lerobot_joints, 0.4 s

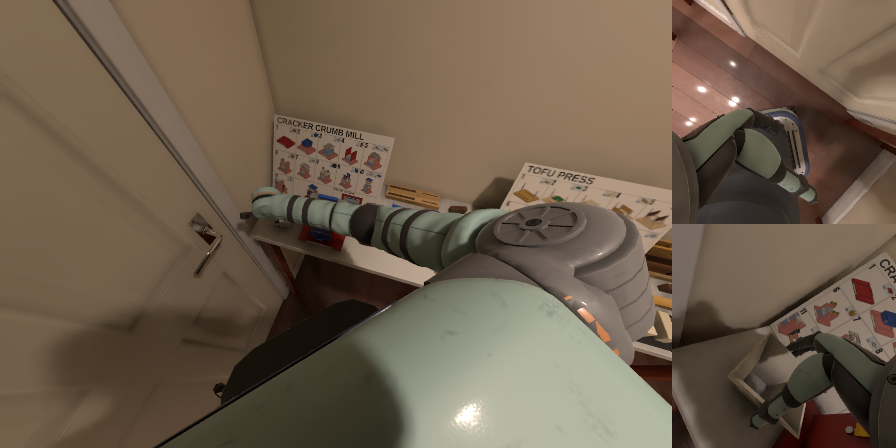R joints 44 6 -46 54 24 -82 101, 554 -78 917, 0 0 -100, 90 -44 0, 81, tips 12 -12 103, 18 92 103, 3 92 104. L joints -7 9 -23 32 93 -17 68, 160 205 618, 53 -68 -51, 27 -43 86, 81, tips 13 10 103, 18 -89 104, 3 -90 105. Torso joints 443. Base. Head -29 57. Camera 53 -33 1562, 47 -26 -84, -48 -88 0
{"right_j1.pos": 44.0, "right_j2.pos": 6.3, "right_j3.pos": -45.7, "right_j4.pos": 53.6, "right_j5.pos": 23.6, "right_j6.pos": -82.3, "right_j7.pos": 101.2, "right_grip.pos": 100, "right_thumb_x.pos": 12.4, "right_thumb_y.pos": -11.6, "right_thumb_z.pos": 102.7, "right_index_x.pos": 17.7, "right_index_y.pos": 92.0, "right_index_z.pos": 102.6, "right_middle_x.pos": 3.4, "right_middle_y.pos": 92.2, "right_middle_z.pos": 103.9, "left_j1.pos": -7.0, "left_j2.pos": 9.3, "left_j3.pos": -23.2, "left_j4.pos": 31.7, "left_j5.pos": 92.5, "left_j6.pos": -17.0, "left_j7.pos": 68.1, "left_grip.pos": 100, "left_thumb_x.pos": 12.7, "left_thumb_y.pos": 10.4, "left_thumb_z.pos": 103.3, "left_index_x.pos": 17.8, "left_index_y.pos": -89.1, "left_index_z.pos": 104.2, "left_middle_x.pos": 3.4, "left_middle_y.pos": -89.6, "left_middle_z.pos": 105.2, "t1.pos": 443.3, "forward.pos": 0.0, "left.pos": 0.0, "turn_left.pos": 0.0, "pan.pos": -28.6, "tilt.pos": 57.2}

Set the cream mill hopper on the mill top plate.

{"right_j1.pos": 44.1, "right_j2.pos": 6.3, "right_j3.pos": -45.7, "right_j4.pos": 53.4, "right_j5.pos": 23.6, "right_j6.pos": -82.1, "right_j7.pos": 101.1, "right_grip.pos": 91, "right_thumb_x.pos": 12.3, "right_thumb_y.pos": -12.0, "right_thumb_z.pos": 103.0, "right_index_x.pos": 17.8, "right_index_y.pos": 91.4, "right_index_z.pos": 102.3, "right_middle_x.pos": 3.5, "right_middle_y.pos": 82.8, "right_middle_z.pos": 105.3, "left_j1.pos": -7.0, "left_j2.pos": 9.3, "left_j3.pos": -23.2, "left_j4.pos": 31.7, "left_j5.pos": 92.5, "left_j6.pos": -17.0, "left_j7.pos": 68.1, "left_grip.pos": 100, "left_thumb_x.pos": 12.7, "left_thumb_y.pos": 10.3, "left_thumb_z.pos": 103.3, "left_index_x.pos": 17.8, "left_index_y.pos": -89.0, "left_index_z.pos": 104.3, "left_middle_x.pos": 3.4, "left_middle_y.pos": -89.5, "left_middle_z.pos": 105.2, "t1.pos": 443.3, "forward.pos": -0.1, "left.pos": -0.1, "turn_left.pos": 0.0, "pan.pos": -28.6, "tilt.pos": 57.2}
